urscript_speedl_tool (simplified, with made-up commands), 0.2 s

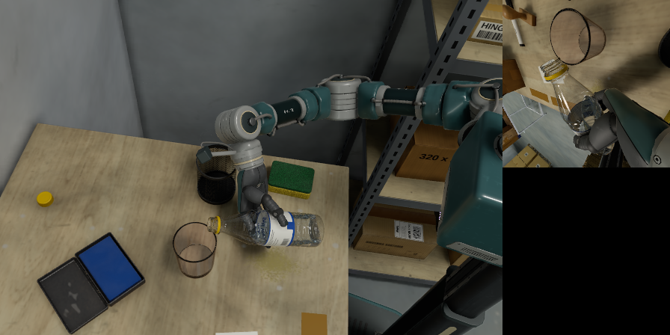R 106 835 427, 62 6 -78, -28 95 -15, 58, tips 16 13 124, 21 85 125, 4 88 125, -13 88 121, -28 82 109. Camera 2059, 6 82 57, 100 -7 0

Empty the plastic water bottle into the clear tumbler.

speedl(in_tool([0.029, 0.007, 0.014, 0.19, 0.11, 0.34]), a=5)
rq_move(139)
set_thumb([0.000, 0.000, 0.000])
set_index([0.000, 0.000, 0.000])
set_middle([0.000, 0.000, 0.000])
set_ring([0.000, 0.000, 0.000])
set_little([0.000, 0.000, 0.000])
